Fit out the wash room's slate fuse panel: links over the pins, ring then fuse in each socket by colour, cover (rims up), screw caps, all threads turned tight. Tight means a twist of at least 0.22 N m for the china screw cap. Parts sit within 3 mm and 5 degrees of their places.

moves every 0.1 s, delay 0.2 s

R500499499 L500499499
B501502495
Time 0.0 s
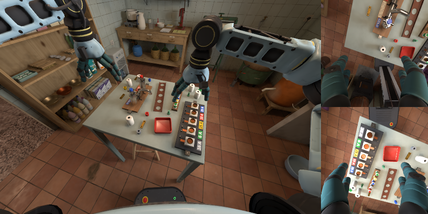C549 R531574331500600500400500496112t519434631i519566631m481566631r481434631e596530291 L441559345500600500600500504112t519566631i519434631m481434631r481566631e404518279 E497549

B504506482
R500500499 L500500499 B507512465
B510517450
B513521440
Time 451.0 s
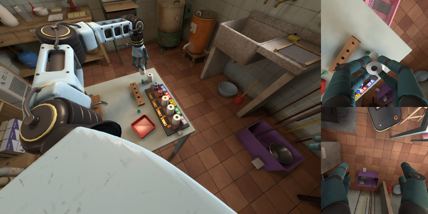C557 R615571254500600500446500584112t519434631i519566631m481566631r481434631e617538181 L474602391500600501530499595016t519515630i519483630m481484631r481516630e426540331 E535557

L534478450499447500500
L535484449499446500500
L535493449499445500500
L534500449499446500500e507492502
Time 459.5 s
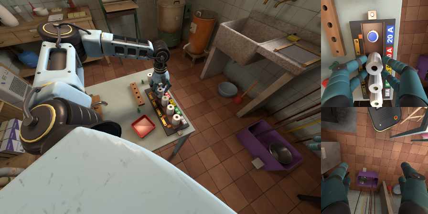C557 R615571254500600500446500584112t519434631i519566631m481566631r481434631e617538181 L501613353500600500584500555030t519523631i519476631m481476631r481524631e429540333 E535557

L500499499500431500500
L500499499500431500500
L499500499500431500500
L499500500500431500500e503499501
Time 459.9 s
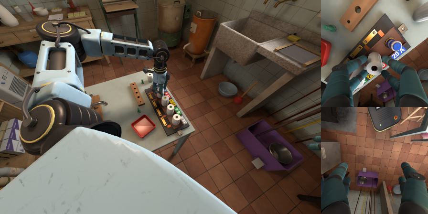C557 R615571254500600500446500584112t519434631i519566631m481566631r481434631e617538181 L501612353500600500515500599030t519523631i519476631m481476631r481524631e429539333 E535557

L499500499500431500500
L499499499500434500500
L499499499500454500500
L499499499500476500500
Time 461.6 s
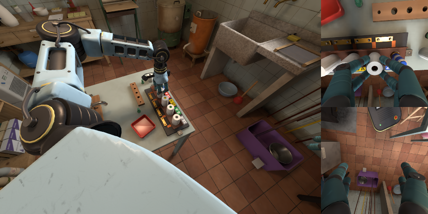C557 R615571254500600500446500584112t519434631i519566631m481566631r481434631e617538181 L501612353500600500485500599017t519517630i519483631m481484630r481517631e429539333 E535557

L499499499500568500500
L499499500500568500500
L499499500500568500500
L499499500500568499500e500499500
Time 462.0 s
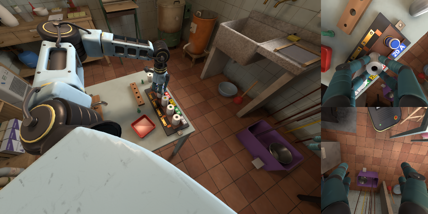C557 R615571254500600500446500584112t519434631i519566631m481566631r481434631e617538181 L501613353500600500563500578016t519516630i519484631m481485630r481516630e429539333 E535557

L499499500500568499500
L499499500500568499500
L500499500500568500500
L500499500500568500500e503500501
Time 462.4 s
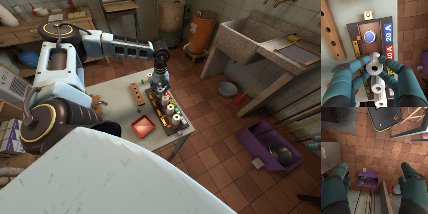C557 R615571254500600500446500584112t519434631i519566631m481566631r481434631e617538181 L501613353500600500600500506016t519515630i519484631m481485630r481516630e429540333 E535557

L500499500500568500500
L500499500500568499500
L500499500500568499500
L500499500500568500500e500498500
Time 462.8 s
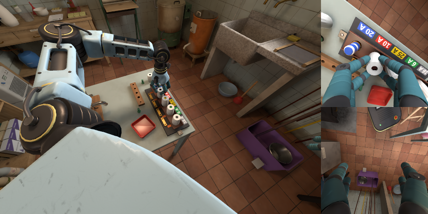C557 R615571254500600500446500584112t519434631i519566631m481566631r481434631e617538182 L501613353499600500572500431016t519516630i519484631m481485630r481516630e429540333 E535557

L500499500500568500500
L500499499500568500500
L500499499500568500500
L500499499500568500500t499492497i500514494e500498500
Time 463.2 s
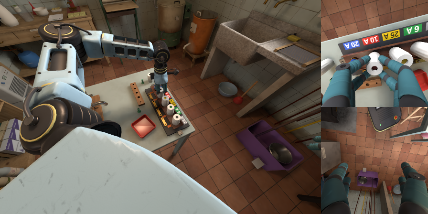C557 R615571254500600500446500584112t519434631i519566631m481566631r481434631e617538181 L501613353500600500498500400016t519516630i519484631m481485630r481516630e429540333 E535557

L500499499500569500500
L500499499499565500500
L500499499500545500500
L500499499500523500500
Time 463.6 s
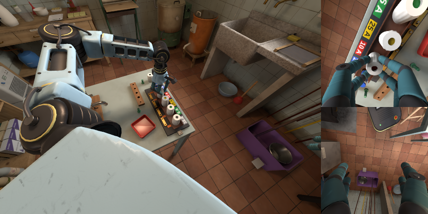C557 R615571254500600500446500584112t519434631i519566631m481566631r481434631e617538181 L501613353500600500425500434016t519516630i519484630m481485630r481516630e429540333 E535557

Lt499493497i501512495m501512495r501488495
Lt499495498i501509497m501509497r501490497
hold
L500499499500499500500t500495499i500507498m500507498r500492498
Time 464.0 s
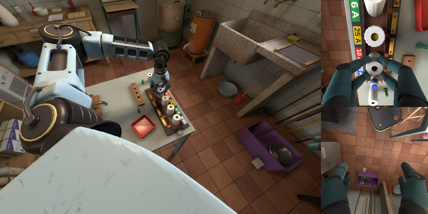C557 R615571254500600500446500584112t519434631i519566631m481566631r481434631e617538181 L501613353500600500409500460016t519516630i519484630m481485630r481516630e429541333 E535557

L500499499500495500500t500498499i500502499m500502499r500497499
L500499499500487500500t500501500i500499500m500499500r500501500
L500499499500469500500t500503500i500497500m500497500r500503500
L499499499500450500500t500504500i500495500m500496500r500504500
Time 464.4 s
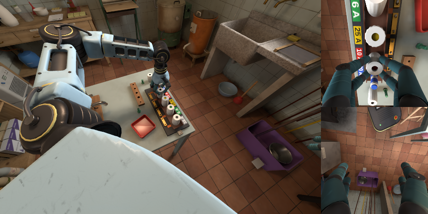C557 R615571254500600500446500584112t519434631i519566631m481566631r481434631e617538181 L501613353500600500411500454019t519518630i519483631m481484631r481517631e429541333 E535557

L499499499500437500500i500496500e500499500
L499499499500432500500
L499499499501430500500m500498500r500502500
L499500499501430500500t500501500i500499500m500498500e501497500
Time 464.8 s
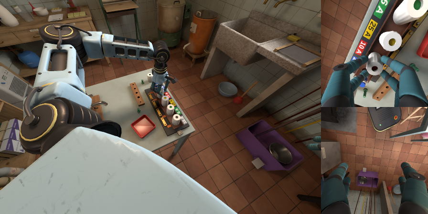C557 R615571254500600500446500584112t519434631i519566631m481566631r481434631e617538181 L501613353500600500460500409027t519522630i519479631m481480631r481521631e429541333 E535557

L499500499501430500500i500498500m500497500r500502500
L500499499500430500500
L500499500500430499500t500501500
L499499500501431500500e500498500
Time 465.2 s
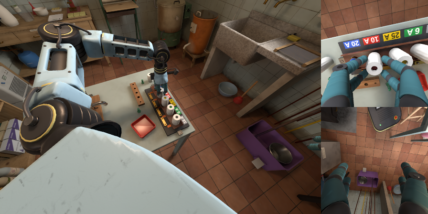C557 R615571254500600500446500584112t519434631i519566631m481566631r481434631e617538181 L501613353500600500543500409029t519522630i519477631m481477631r481523631e429540333 E535557

L499500499501431500500
L499500499500431500500
L500500499500430500500
L499499499500430500500e501497500
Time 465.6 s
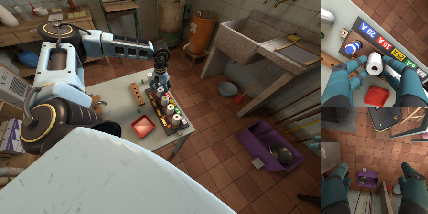C557 R615571254500600500446500584112t519434631i519566631m481566631r481434631e617538181 L501613353500600500596500472030t519523631i519477631m481477631r481523631e429540333 E535557

L499499499501430500500
L499499499501430500500
L499500499500430500500
L500500500500431500500e503498501
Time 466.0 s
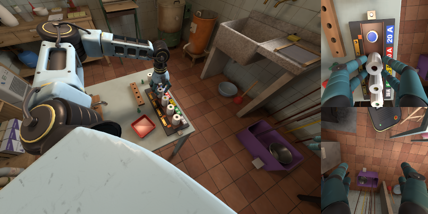C557 R615570254500600500446500584112t519434631i519566631m481566631r481434631e617538181 L501612353500600500584500554030t519523631i519476631m481477631r481523631e429539332 E535557

L500500500500431500500
L500499499500431500500
L499499499500430500500
L499499499500430500500e503499501
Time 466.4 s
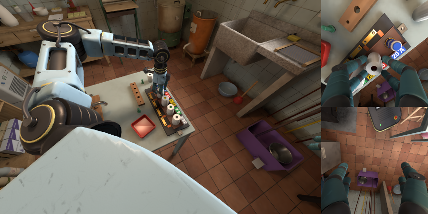C557 R615571254500600500446500584112t519434631i519566631m481566631r481434631e617538181 L501613353500600500516500599030t519523631i519476631m481477631r481523631e429539333 E535557

L499500499500430500500
L499500499500434500500
L499500499500454500500
hold
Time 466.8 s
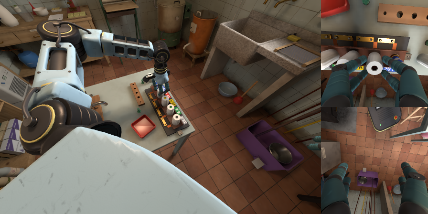C557 R615571254500600500446500584112t519434631i519566631m481566631r481434631e617538181 L501613353500600500430500572030t519523631i519476631m481477631r481523631e429539333 E535557

hold
hold
hold
L499499499500500500500t500495500i500505500m500505500r500495500
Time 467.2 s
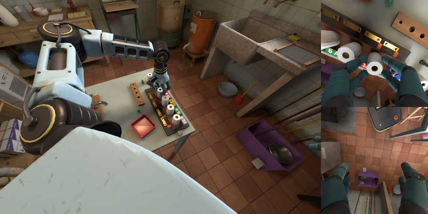C557 R615571254500600500446500584112t519434631i519566631m481566631r481434631e617538181 L501613353500600500422500563030t519523631i519476631m481477631r481523631e429539333 E535557

L499499499500501500500t500491500m500509500
L500499500500511500500t500496500m500504500r500495500
L500500500500524500500t500501500i500505500m500504500r500495500e501496500
L500500499500542500500i500502500m500499500r500495500
L500499499500556500500t500496499i500505498m500506498r500495498
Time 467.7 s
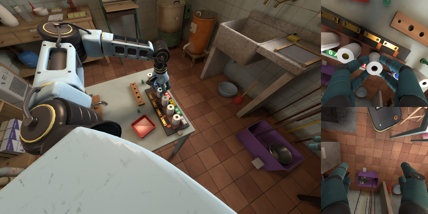C557 R615571254500600500446500584112t519434631i519566631m481566631r481434631e617538181 L501613353500600500430500572022t519519631i519481631m481481631r481519631e430539333 E535557

L499500499499564500500t500491497i500511496m500511496r500490496
L499500499499567500500t500488496i500516494m500516494r500484493
L499499499500568500500e500499500
L499499499500568499500t499492497
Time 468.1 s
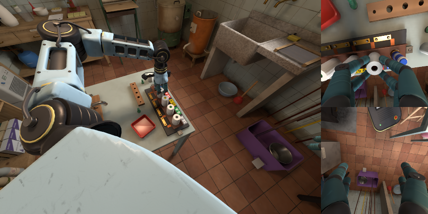C557 R615570254500600500446500584112t519434631i519566631m481566631r481434631e617538181 L501613353500600499495501600017t519516630i519483630m481484630r481516630e430539333 E535557

L499499499500568499500
L499499500500568500500
L499499500500568500500e502500501
L499499500500568500500
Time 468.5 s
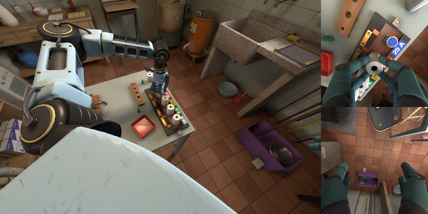C557 R615570254500600500446500584112t519434631i519566631m481566631r481434631e617538181 L501613353500600500570501571016t519516630i519483630m481485630r481515630e429539333 E535557

L499499500500568499500
L499499500500568499500
L499499500500568499500e501499500
L500499500500568500500
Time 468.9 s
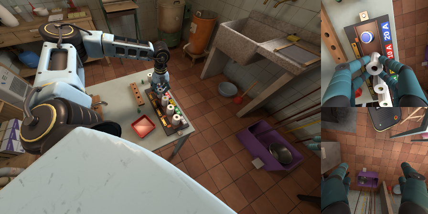C557 R615571254500600500446500584112t519434631i519566631m481566631r481434631e617539181 L501613353500600500600500496016t519516630i519483630m481485630r481515630e429540333 E535557

L500499500500568500500
L500499500500568500500
L500499500500568499500
L500499500500568499500e500500500
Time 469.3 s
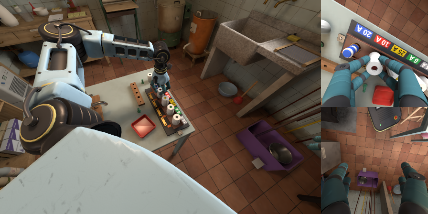C557 R615571254500600500446500584112t519434631i519566631m481566631r481434631e617538181 L501613353499600500556501417016t519516630i519483630m481485630r481515630e429540333 E535557

L500499500499568500500
L500499500500568500500
L500499500500568500500
L500499499500568500500e500499500
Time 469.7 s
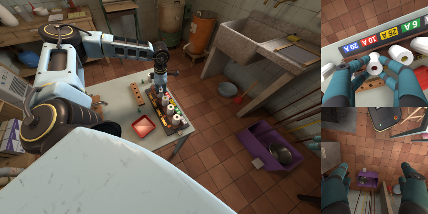C557 R615571254500600500446500584112t519434631i519566631m481566631r481434631e617538181 L501613353500600500487500401016t519516630i519484630m481485630r481515630e429541333 E535557

L500499499500568500500
L500499499499564500500
L500499499499545500500
L500499499500523500500
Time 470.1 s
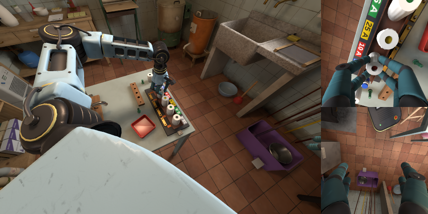C557 R615571254500600500446500584112t519434631i519566631m481566631r481434631e617538181 L501613353500600500419500441016t519516630i519484630m481485630r481515630e429541332 E535557

hold
Lt500493498i500511496m500511496r500489496
Lt500495499i500509497m500509497r500492497
L500499499500499500500t500496499i500507498m500507498r500494498
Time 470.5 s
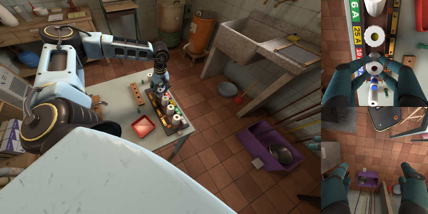C557 R615571254500600500446500584112t519434631i519566631m481566631r481434631e617538181 L501613353500600500409501459017t519516630i519484630m481485630r481516630e429541332 E535557

L500499499500495500500t500498499i500502499m500502499r500498499
L500499499500488500500t500501500i500499500m500499500r500501500
L500499499500469500500t500503500i500497500m500497500r500502500e504496501
L500499499500450500500t500503500i500496500m500496500r500503500
L500499499500437500500
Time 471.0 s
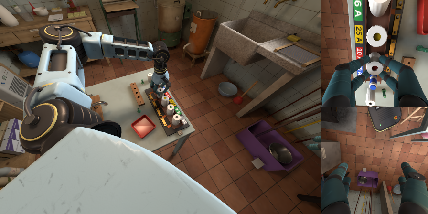C557 R615571254500600500446500584112t519434631i519566631m481566631r481434631e617538181 L501613353500600500416500445020t519519630i519482631m481483630r481518631e429541333 E535557

L499499499500433500500r500502500
L499499499500432500500
L499500499500432500500r500501500e503499501
L500500499500431500500
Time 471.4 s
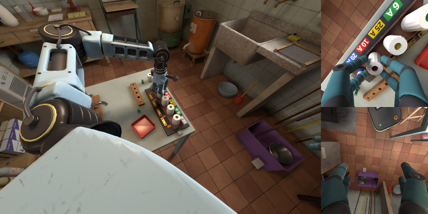C557 R615571254500600500446500584112t519434631i519566631m481566631r481434631e617538181 L501613353500600500489500401025t519521630i519479631m481480630r481520631e429540333 E535557

L500500499501431500500
L499500499501432500500i500499500m500499500r500501500
L499499499500432500500e501497500
L499499499500432500500m500499500r500501500
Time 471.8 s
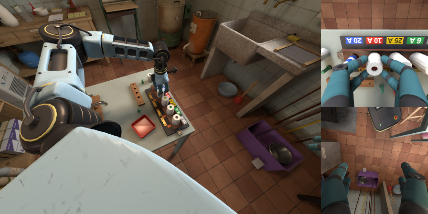C557 R615571254500600500446500584112t519434631i519566631m481566631r481434631e617539181 L501613353500600500559500419026t519521630i519479631m481479630r481521631e429541333 E535557

L499499499500431500500t499501500i500499500m500499500r500501500
L499500499500431501500t499502500m500498500r500502500
L499500499500431500500
L500499500500432500500i500499500e503498501
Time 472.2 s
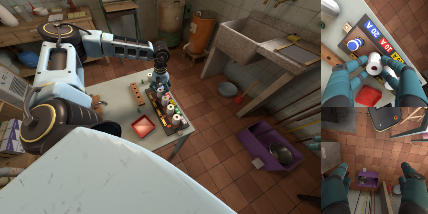C557 R615571254500600500446500584112t519434631i519566631m481566631r481434631e617538181 L501613353500600500599500489028t519522630i519478631m481478631r481522631e429540333 E535557

L500499500501432500500t500501500
L500499499500432500500t500501500
L499500499500432500500t500501500
L499500499500431500500t500500501e501497500
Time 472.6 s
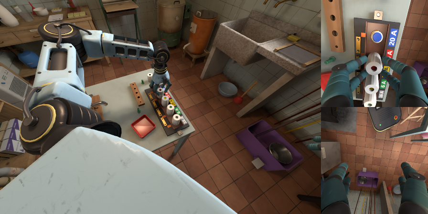C557 R615571254500600500446500584112t519434631i519566631m481566631r481434631e617538181 L501613353500600500575500566030t518523630i519477631m481477631r481523631e429540333 E535557

L499499499500431500500
L499499499500431501500
L499499499500432500500
L499500499500432500500
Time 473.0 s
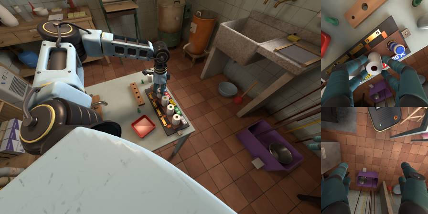C557 R615571254500600500446500584112t519434631i519566631m481566631r481434631e617538181 L501613353500600500500500600030t518523631i519477631m481477631r481523631e429539333 E535557

L499500499500436500500e503499501
L499500499500455500500
L500499500500477500500
L500499500500492500500
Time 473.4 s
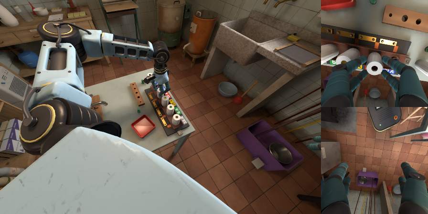C557 R615571254500600500446500584112t519434631i519566631m481566631r481434631e617539181 L501613353500600500430500571030t518523631i519477631m481477631r481523631e429539333 E535557

hold
hold
Lt500495500i500505500m500505500r500495500
Li500509500m500509500
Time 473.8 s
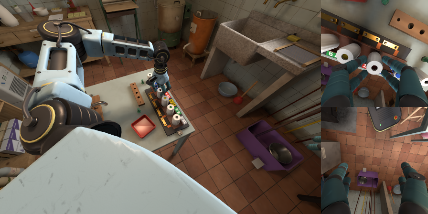C557 R615571254500600500446500584112t519434631i519566631m481566631r481434631e617539181 L501613353500600500427500568030t518523631i519477631m481477631r481523631e430539333 E535557

Lt500494499i500504500m500504500
Lt500499499m500504500r500495500
Li500499500m500499500
Lt500499500i500501500m500500501r500499500
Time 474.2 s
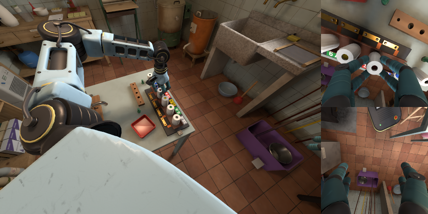C557 R615571254500600500446500584112t519434631i519566631m481566631r481434631e617539181 L501613353500600500427500569022t518519631i519481631m481483631r481518631e430539333 E535557

Lt500495499i500508498m500506498r500495498
Lt500491498i500513496m500512496r500490496
L499500499500502500500
L499499499500512500500m500509497
L499499499500524500500
L499499499500541500500
L499499499500554500500e500499500
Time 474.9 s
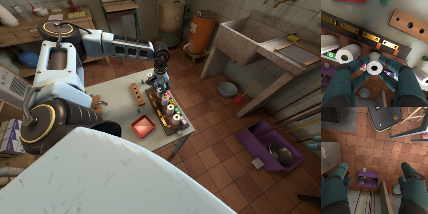C557 R615571254500600500446500584112t519434631i519566631m481566631r481434631e617538181 L501613353500600500433500574018t519517631i519483631m481485630r481516630e429539333 E535557

L499500499500562500500
L499500499500565500500t500492497i500513495m500511496r500489496
L499499499500566500500t500491496i500515494m500513495r500487495
L499499499500566499500i500516494e501499500
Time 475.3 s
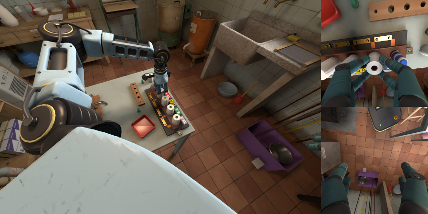C557 R615571254500600500446500584112t519434631i519566631m481566631r481434631e617538181 L501613353500600500491500600018t519517631i519483631m481485630r481516630e429539333 E535557

L499499499500566499500
L499499499500566500500
L499499499500566500500m500513495
L499499500500566500500
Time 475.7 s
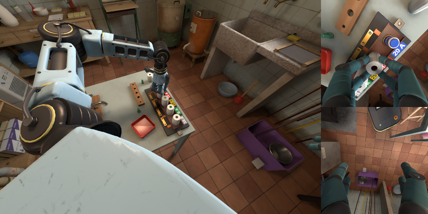C557 R615570254500600500446500584112t519434631i519566631m481566631r481434631e617538181 L501613353500600500573500568017t519517630i519483631m481485630r481515630e429539333 E535557

L499499500500566499500e500499500
L499499500500566499500
L499499500500566499500
L499499500500566500500
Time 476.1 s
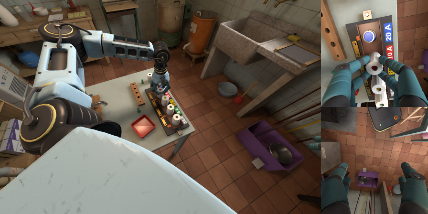C557 R615571254500600500446500584112t519434631i519566631m481566631r481434631e617538181 L501613353500600500600500505017t519517630i519483631m481485630r481515630e429540333 E535557

L499499500500566500500
L499499500500566500500e500500500
L500499500500566499500
L500499500500566499500
